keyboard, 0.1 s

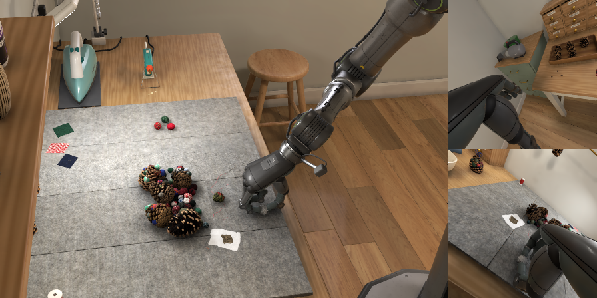R 120 961 1044, 0 100 0, -97 0 -24, 5, tips 21 38 127, 22 68 128, 8 52 85, -12 48 76, -25 47 68. L 515 771 288, 0 100 0, 56 0 83, 114, tips 18 13 147, 25 -124 148, 5 -124 149, -15 -125 145, -33 -123 122. Camera 1721, 2 59 80, 100 -3 0

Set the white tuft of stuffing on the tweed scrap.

R> r7 x5 thumb 1 1 0 middle 0 0 -2 ring 0 0 -1 little 1 0 -2
